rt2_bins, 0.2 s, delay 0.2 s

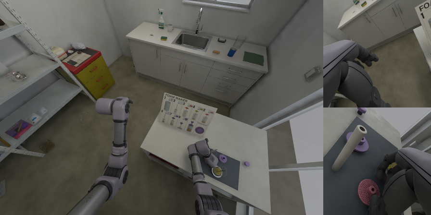R 360 -342 22, -8 -1 -100, -50 -87 5, 17, tips 15 24 108, 23 69 110, 5 43 74, -11 40 66, -27 38 59. L 564 264 342, 0 0 -100, -100 0 0, 96, tips 15 12 123, 26 -105 124, 5 -106 125, -16 -106 122, -40 -102 103. Base. Camera 229 7 942, 53 6 -85, 11 -99 0

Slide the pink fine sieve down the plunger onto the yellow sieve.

0 128 128 126 128 128 128 229 128 128 128 128 125 128 128 128 128 128 128 128 128 128 128 128 128 128 128 128 128 0 128 128 128 128 128 128 128 128 128 128 128 128 128 128 128 128 128 128
